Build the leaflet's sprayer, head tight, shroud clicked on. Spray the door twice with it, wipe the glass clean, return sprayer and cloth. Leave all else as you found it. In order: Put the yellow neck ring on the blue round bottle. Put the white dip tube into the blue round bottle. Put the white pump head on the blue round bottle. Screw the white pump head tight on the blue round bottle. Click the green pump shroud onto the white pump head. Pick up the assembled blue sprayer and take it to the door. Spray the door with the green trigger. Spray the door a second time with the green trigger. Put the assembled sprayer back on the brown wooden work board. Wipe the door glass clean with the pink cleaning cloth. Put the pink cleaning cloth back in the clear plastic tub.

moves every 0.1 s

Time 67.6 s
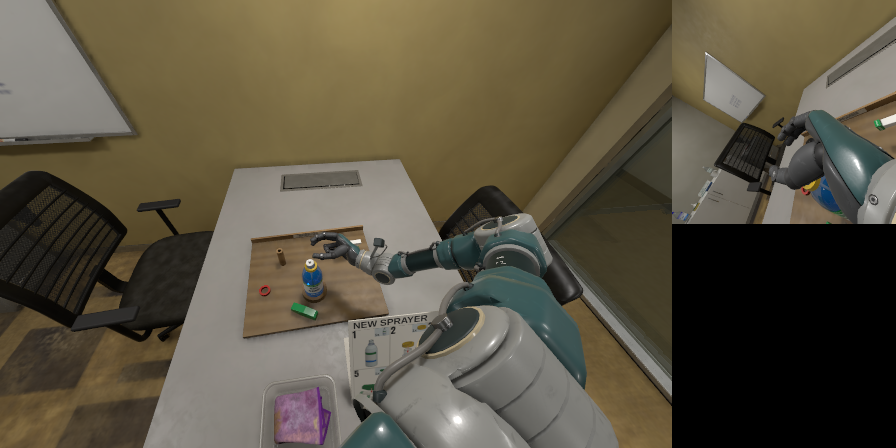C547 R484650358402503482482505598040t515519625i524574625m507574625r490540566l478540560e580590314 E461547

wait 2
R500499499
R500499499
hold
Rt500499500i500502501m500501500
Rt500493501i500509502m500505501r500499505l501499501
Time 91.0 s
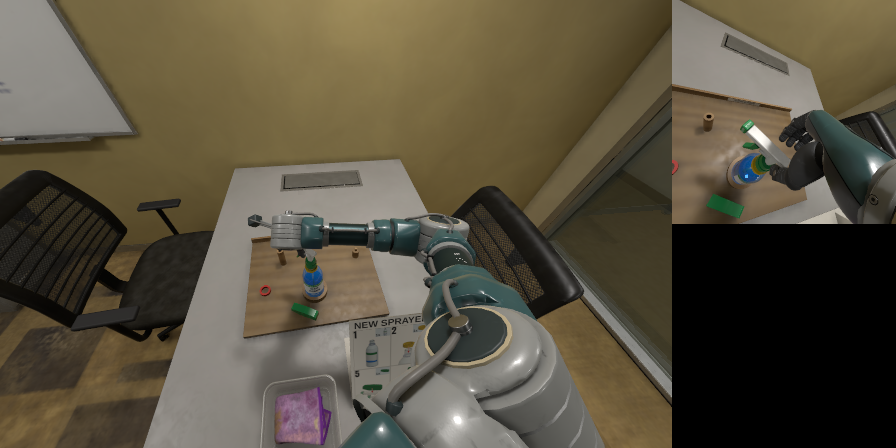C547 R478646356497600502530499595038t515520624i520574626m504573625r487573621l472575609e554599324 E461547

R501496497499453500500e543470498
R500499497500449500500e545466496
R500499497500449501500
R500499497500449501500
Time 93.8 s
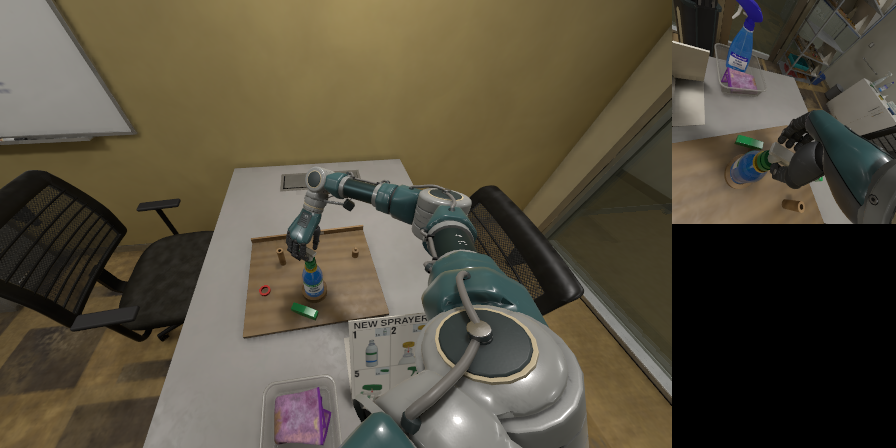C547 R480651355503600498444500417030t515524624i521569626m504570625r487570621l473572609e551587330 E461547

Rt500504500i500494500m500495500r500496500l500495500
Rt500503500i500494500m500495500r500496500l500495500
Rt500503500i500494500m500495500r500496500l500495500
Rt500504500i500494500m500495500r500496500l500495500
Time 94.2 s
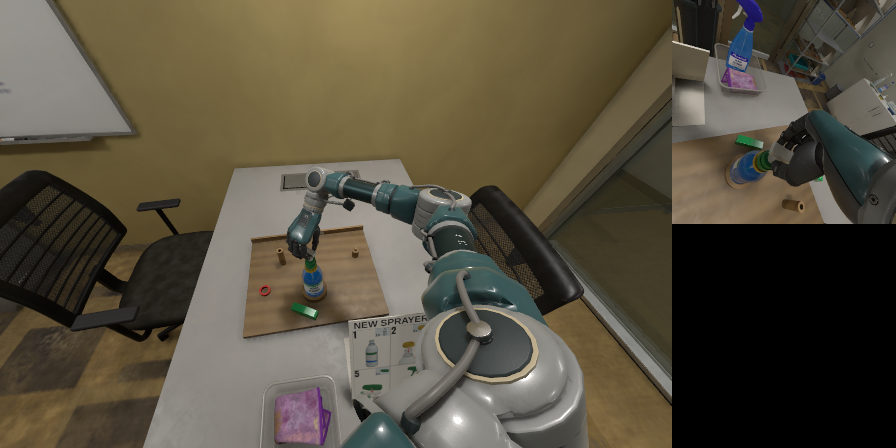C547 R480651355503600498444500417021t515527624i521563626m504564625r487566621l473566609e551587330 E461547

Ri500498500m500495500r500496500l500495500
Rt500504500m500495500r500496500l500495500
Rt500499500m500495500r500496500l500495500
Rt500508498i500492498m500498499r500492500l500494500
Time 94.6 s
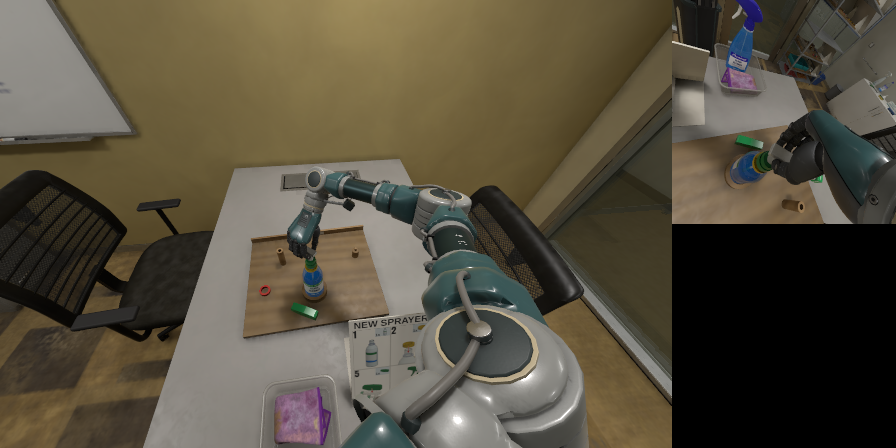C547 R480651355503600498444500417017t515528624i521561626m504560626r487561621l472560609e551587330 E461547

Rt502521493i499486496m501495497
Rt504534486i499481493m501492496r501493499
Rt504534485i499482492m501492496r501495498
Rt503534485i499480491m500491496r501495498l500498500
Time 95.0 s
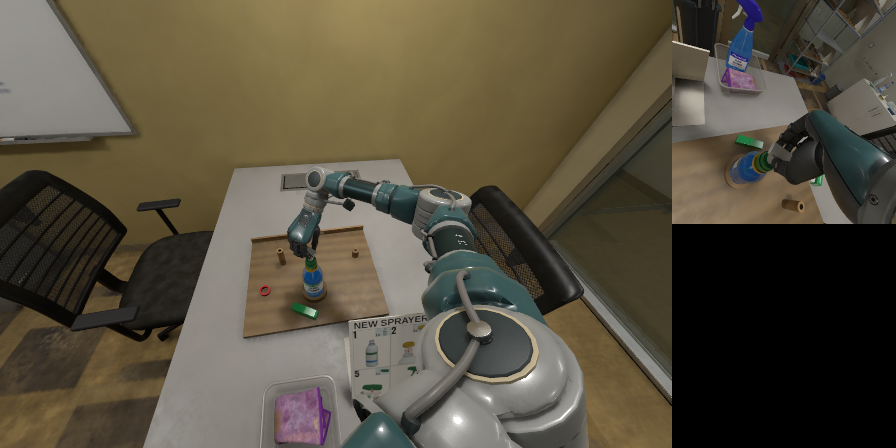C547 R480651355503600498444500417013t517531624i522559626m505559625r487558622l472557609e551587330 E461547

Ri498479491
hold
hold
Ri493482492m500493497l501498499
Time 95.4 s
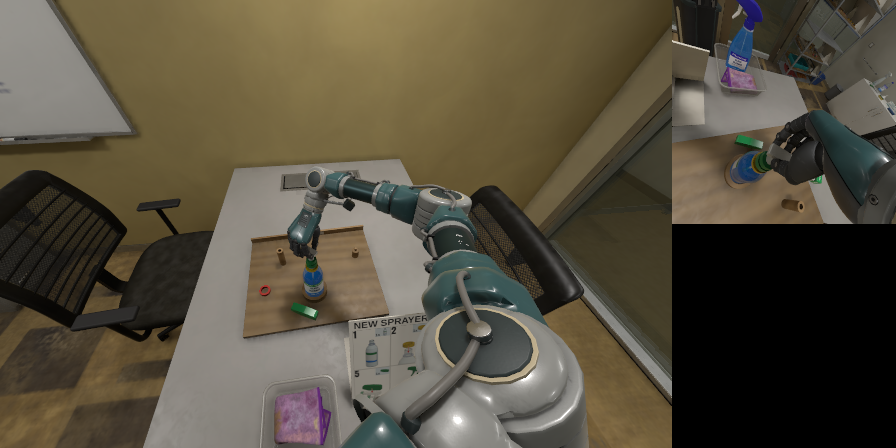C547 R480651355503600498444500417013t517529624i527557625m504558625r488558622l473555610e551587330 E461547

hold
hold
R501500498
hold
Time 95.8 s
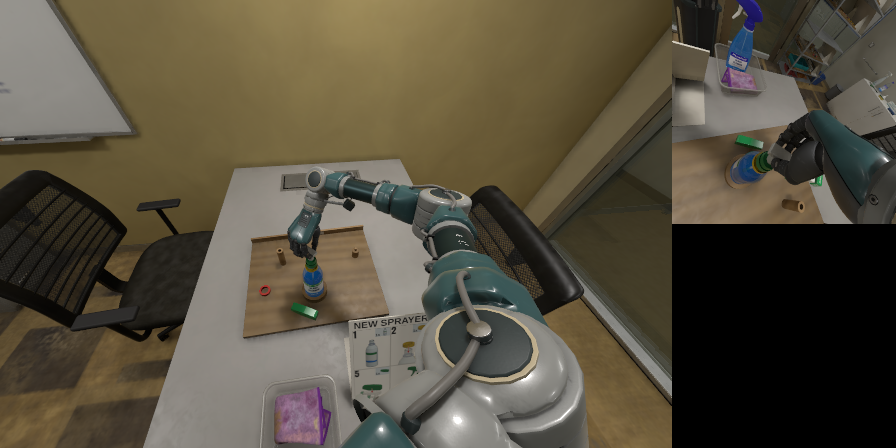C547 R480651355503600498444500417013t517530624i523559626m504558625r488557622l473554609e551587330 E461547

hold
Ri497480492
hold
hold
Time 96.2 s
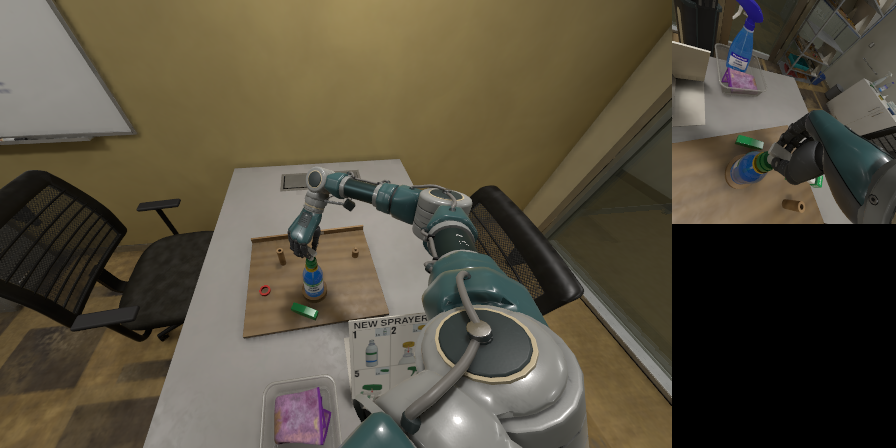C547 R480651355503600498444500417013t517531624i520559626m504558625r487557622l473554609e552587330 E461547

R499502498500501500500
R499504497500503499500e500498500
R499505497501512499500t501533485i499478490
R500506497501522499500
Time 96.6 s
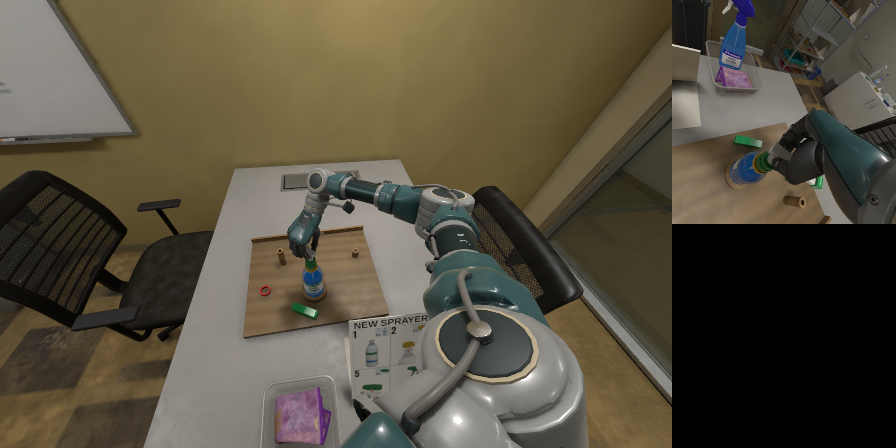C547 R479651355503600498436501423012t516531624i517559626m503558625r488556621l473554609e553586330 E461547

R500507497500532500500
R500506497499538500500
R500506497499541500500
R499506497500542500500
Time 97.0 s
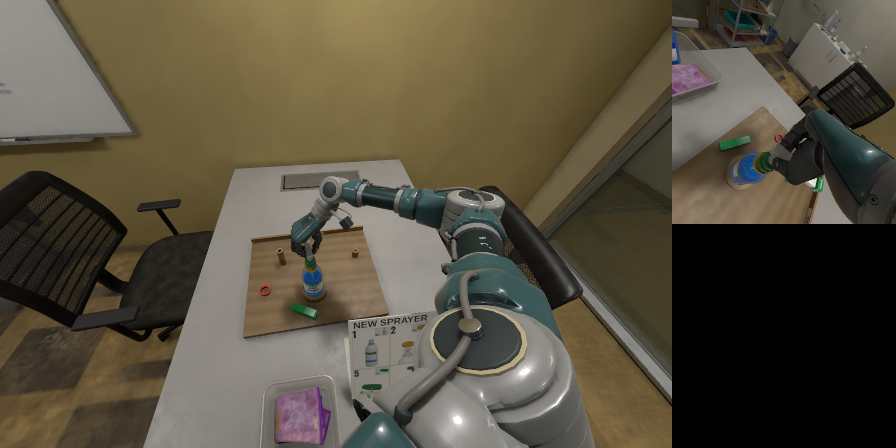C547 R478652355502600497406501465012t516531624i516559625m503558625r488556621l473554609e564585327 E461547

R499506497500543500500e526487491
R500506497499542500500t501533486l499500500
R500506497499539500500
R500506497499537500500
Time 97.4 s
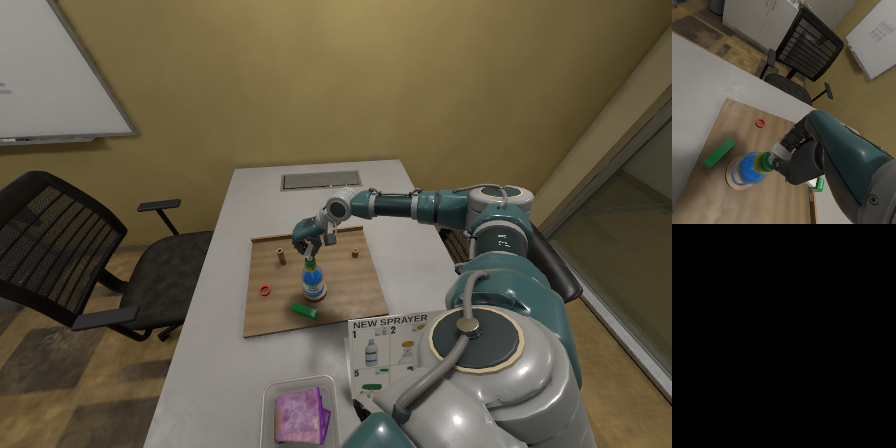C547 R478652356500600496402501520012t515531624i516559625m503558625r488556621l472553609e573580324 E461547

R500506497499535500500
R500506496499535499500
R500506496499536499500
R500506497499539499500
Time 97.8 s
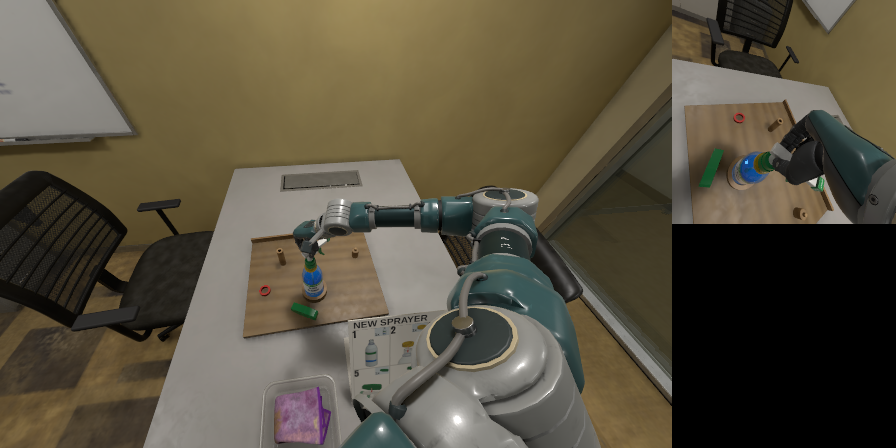C547 R478652356498600497423501564012t515531624i516559625m503558625r488556621l472553609e574580322 E461547

R500506498499541500500
R500506498500542500500
R500506498500542499500t500533485i503477490
R500506498499543499500
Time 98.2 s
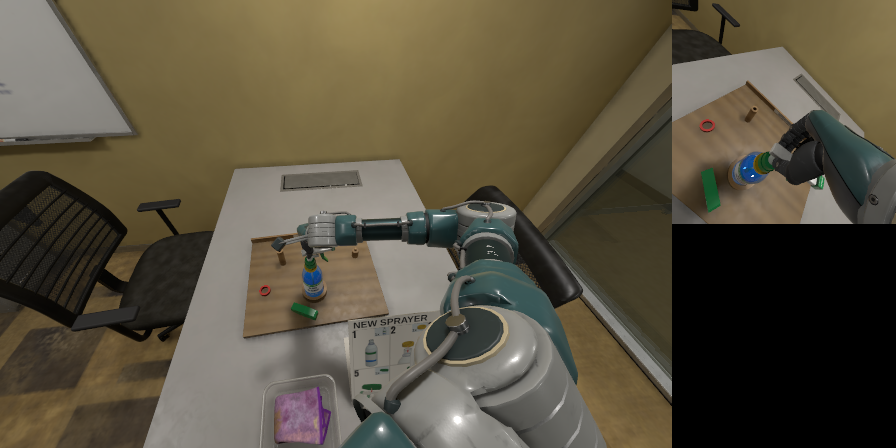C547 R477652357496600499470500595013t515531624i523559626m504558625r488557621l473554609e570588322 E461547

R500507498499543499500i501478491
R500507498499542499500i495485494m501494498
R500507498499541500500t501536485i494488495m500496499r500496498
R500506498499538500500
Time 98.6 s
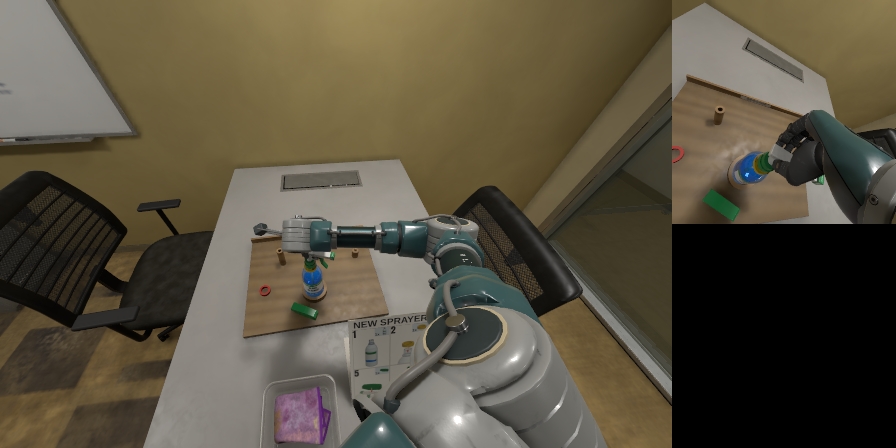C547 R478652357495600500527501596013t514530624i522558626m504558625r487558621l473555609e557599323 E461547

R500506497499532500500t502535485i497483493m500495498
R500506497500522499500
R500506497500512499500i498481492m501493497
hold
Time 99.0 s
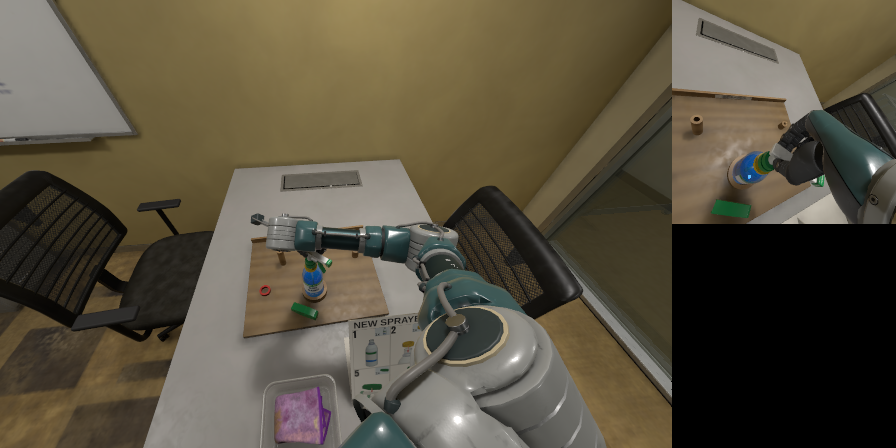C547 R478652357496600502551500586013t514531624i519559626m504559625r487558621l472555609e549604322 E461547

R499506496499502500500i500479491
hold
hold
Rt502530488m500494498r501497499
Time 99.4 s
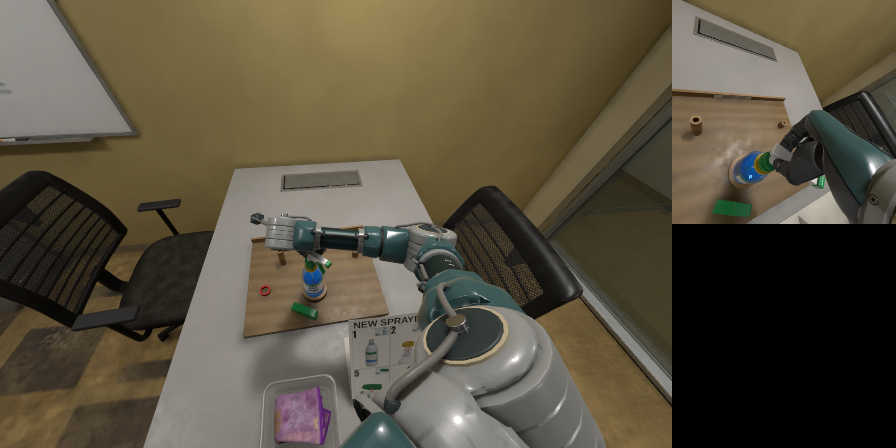C547 R478652357496600502552501585013t514531624i516559625m504559625r487557621l471554609e548604322 E461547

R500505497t501514496i503490497m500497499r500499499
R500504497t501500500i501500500m501500500r500501500l500501500
R500503497t500499500i500501500m501501500
R500501496t500499500i498502500m500502500r500502500l500503500
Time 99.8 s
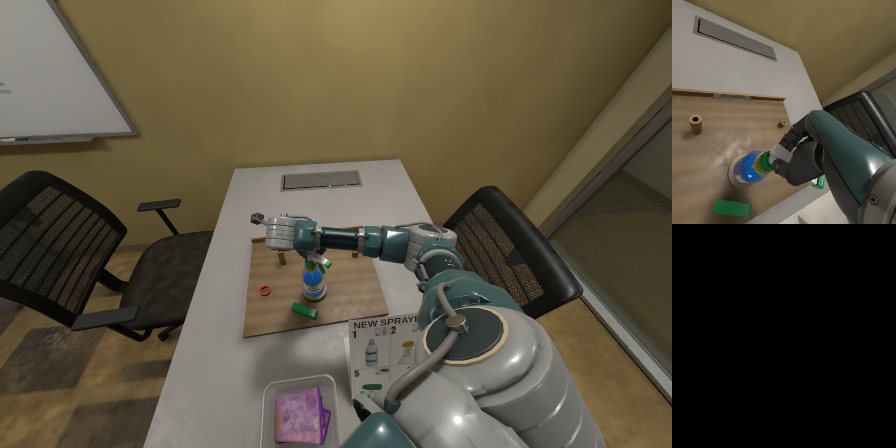C547 R478652357496600501552501585016t514529624i517561626m504560625r487558621l471555609e549604322 E461547

R500499496t500498500i499502500m500502500r500503500l499503500
R500494497t500497500i499504500m500504500r500504500l501504500
R500489497501498500500t500492500i501509499m500509500r500511500l501514500
R499485497501490500500t501492500i502511499m500510500r500511500l500515501e509488505
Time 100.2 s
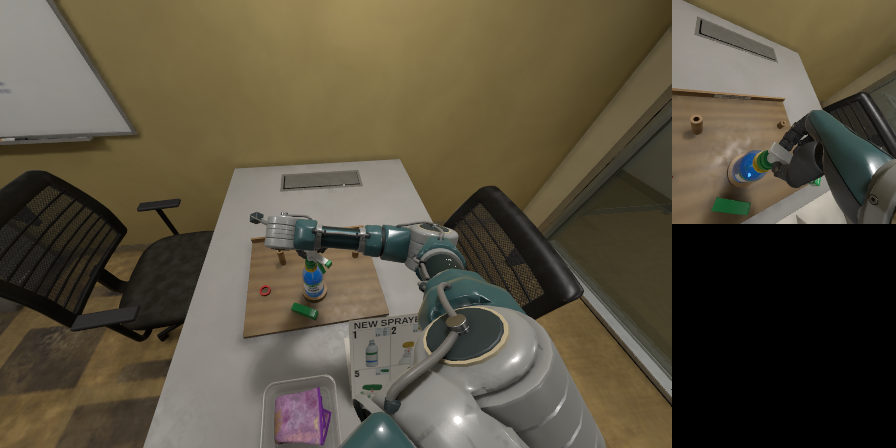C547 R478649356496600501550501586028t514524624i517567625m504566625r487566621l472564609e549604322 E461547

R499485497501480500500m500509500r500510500
R500489497501466500500t501498500i503505500l501508500
R500495496501456500500
R501498496500450500500i502500500
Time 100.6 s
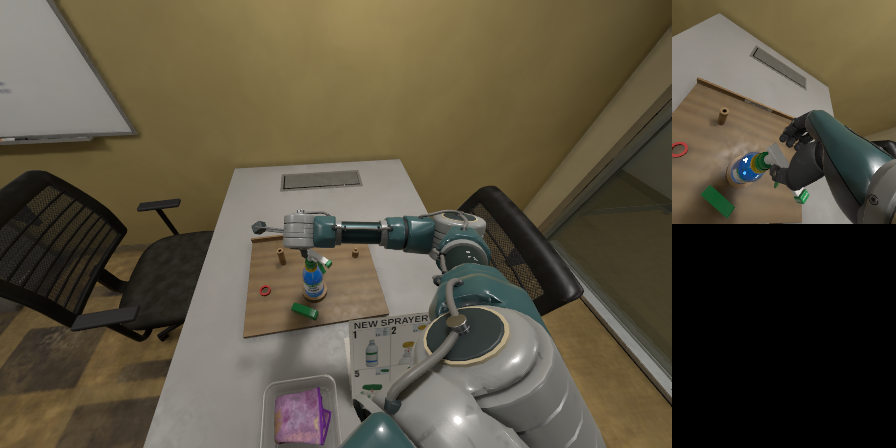C547 R478646356497600500503500600038t515520624i520574625m504573625r487573621l472575609e560596323 E461547

R500499496500449500500
R500499497500449501500i501500500e537464495
R500500497500449501500
R500499498500453502500
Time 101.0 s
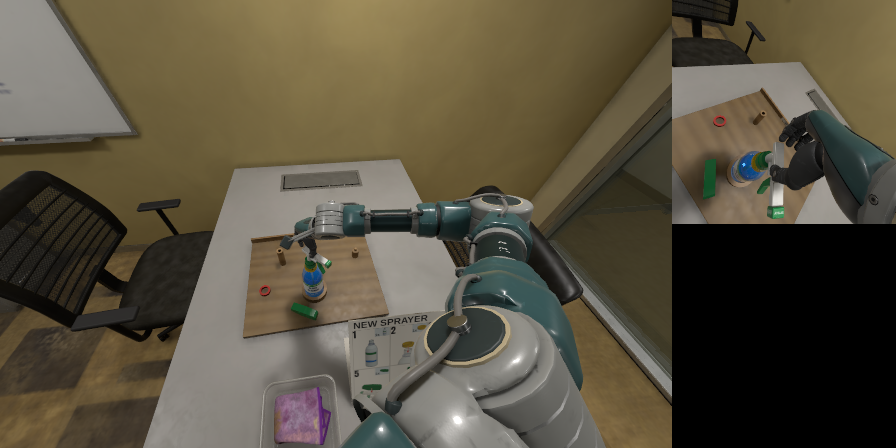C547 R478646355498600498444501583038t515520624i521573625m504573625r487573621l473575609e574583322 E461547

R500499498500458502500
R501498499501461501500
R501498499501462501500
R500498500500463501500
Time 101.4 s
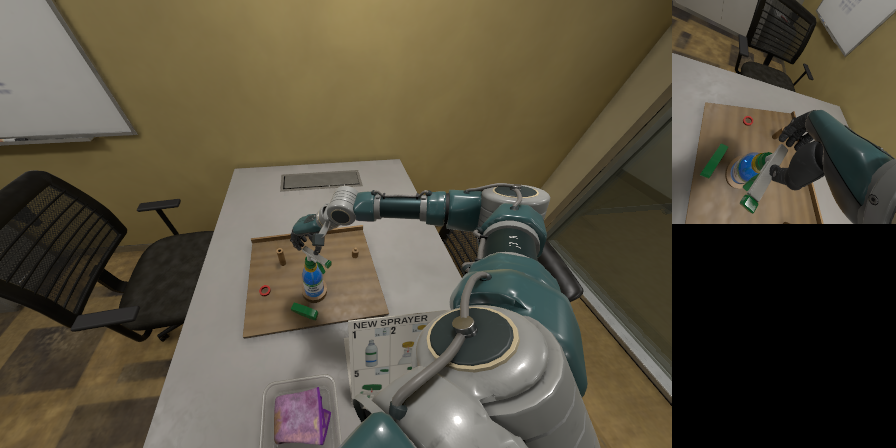C547 R479646354499600497406501534038t515520624i521573625m504573625r487573621l473575609e577578321 E461547

R500499500500463501500
R500500499500461501500
R500499498501459501500e481509509
R501500498501454500500
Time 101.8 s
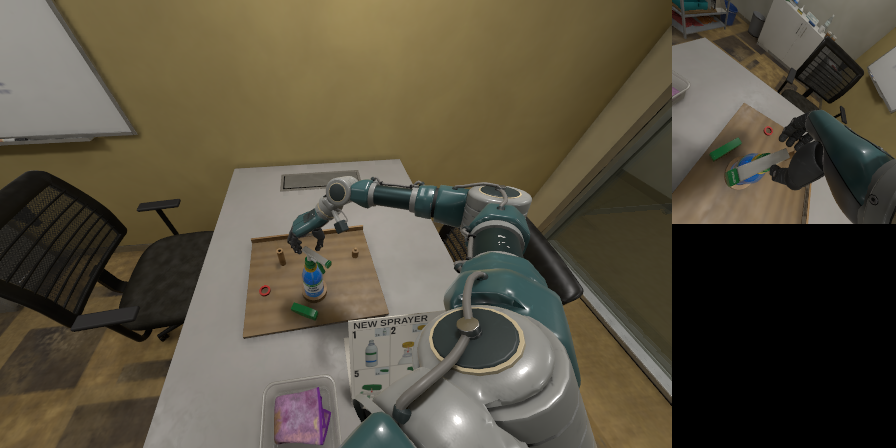C547 R479646354501600497402500480038t515520624i521573625m504573625r487573621l473575609e571580324 E461547

R501500499501451500500
R500503499500452500500
R500505499500458500500
R500510498500470499500
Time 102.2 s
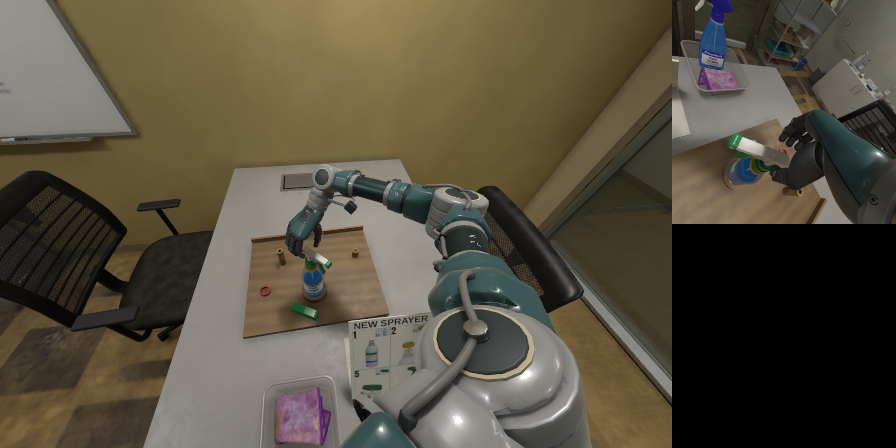C547 R480647355502600497432499427038t515520624i521573625m504573625r487573621l473575609e558585328 E461547

R501514498500483499500
R501511498500493499500
R501507499
R500502499501500500500
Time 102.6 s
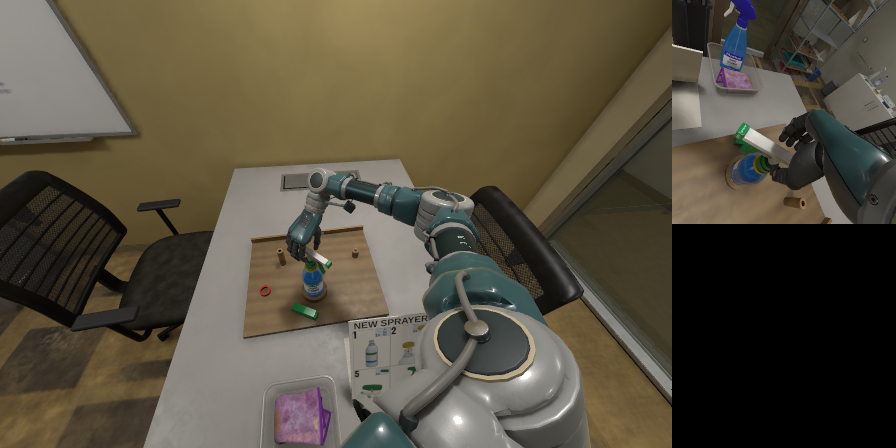C547 R480651355503600497440499420038t515520624i521573625m504573625r487573621l473575609e552588329 E461547

hold
R500499498
hold
Rm500499500l500499500
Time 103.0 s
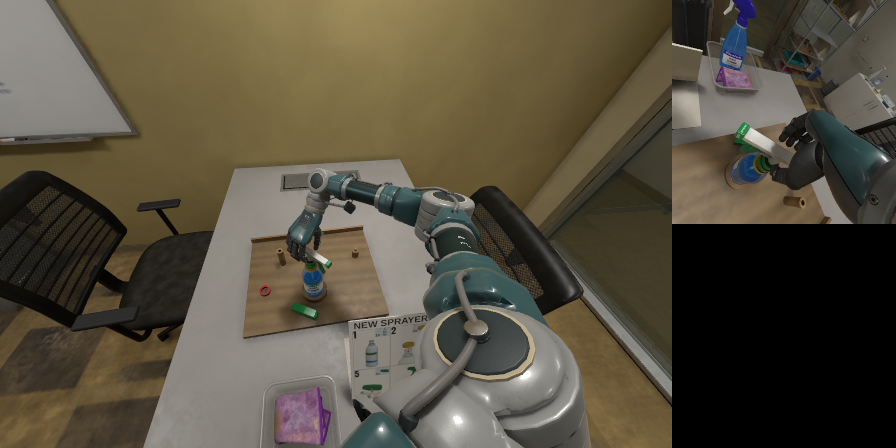C547 R480652355503600498440500420038t515520624i521573625m504573625r487573621l473575609e553588329 E461547

Rt500504500i500496500m500495500r500496501l500495500
hold
Rt500504500m500495500r500495500l500495500
Rt500504500i500496500m500495500r500494500l500495500
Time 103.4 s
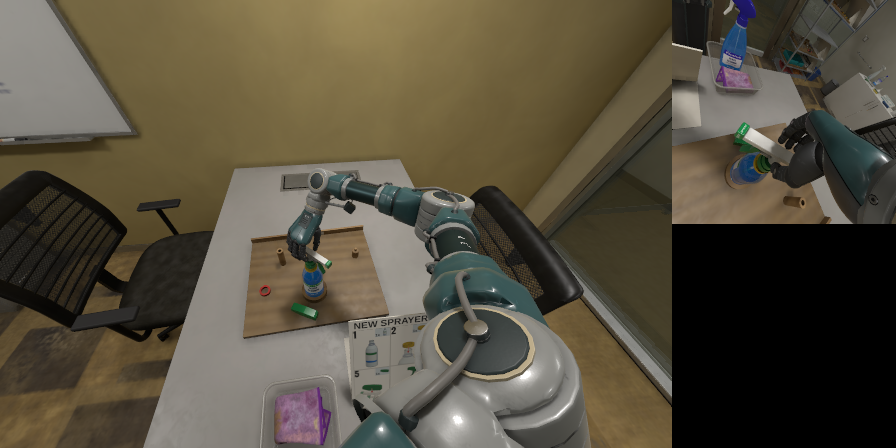C547 R480652355503600498440500420029t515524624i521570625m504568625r487569622l472570609e553588329 E461547

Rm500495500r500494500l500495500
Rt500503500i500496500m500495500r500495500l500495500
Rt500503500i500496500m500495500r500494500l500495500
Rt500504500i500496500m500495500r500494500l500495500
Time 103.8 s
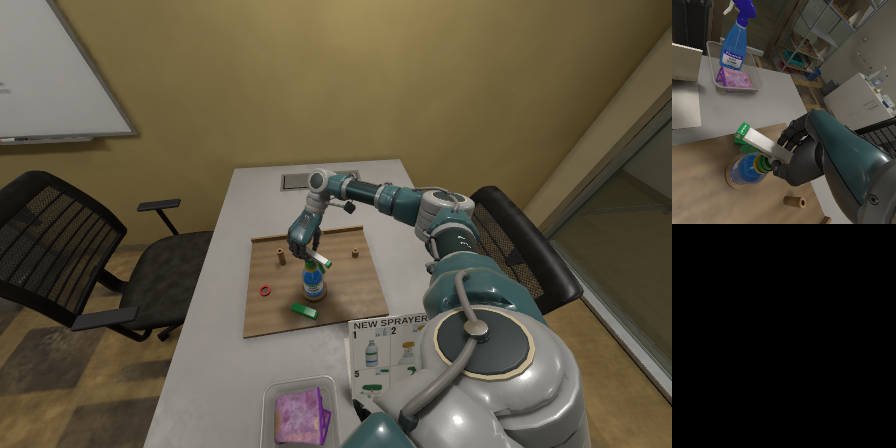C547 R480652355503600498440500420022t515527624i521566625m504563625r487563622l472564609e553588329 E461547

Rt500504500i500496500m500495500r500494500l500495500
Rt500501500i500496500m500494500r501499500l500495500
Rt500499500i500496500m500500499l500495500
Ri500496500m500501499l500495500
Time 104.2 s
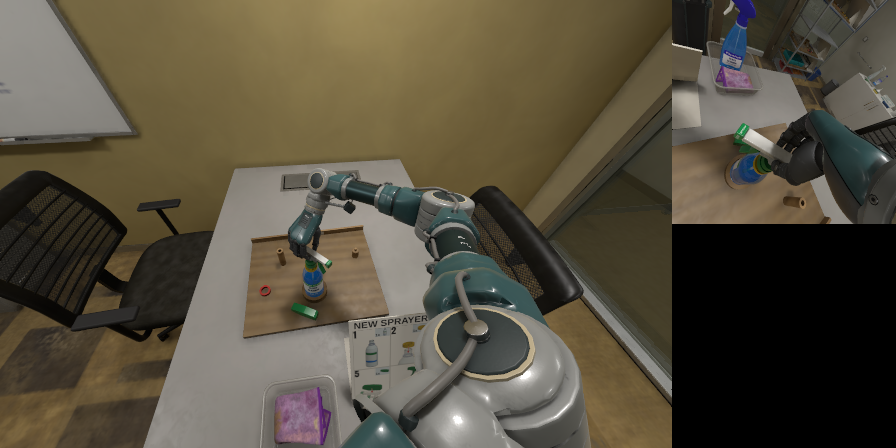C547 R480651355503600498440500420018t515527625i521560625m504560626r488560622l472557609e553588329 E461547

Ri500496500l500495500
Rt500502500i500499500m500499500r500499499l500497500
Rt501516496i500494498m500496499r500497499l501501500
Rt502529490i499488495m500492497r500496498
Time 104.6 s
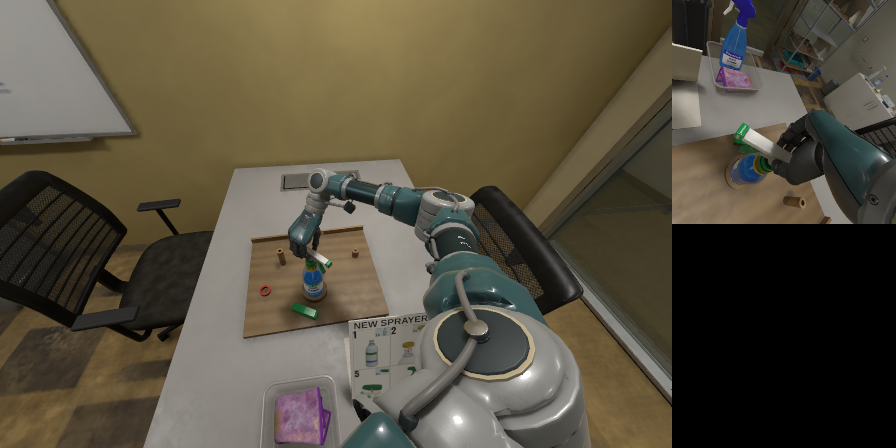C547 R480651355503600498440500420015t515529624i521559625m504560625r488559622l472555609e553588329 E461547

Rt504535485i499483493m501490496r500495498
Ri499483492m501490495l500501500
Rt503533485i499481491m501489495l500499500
Ri499480492
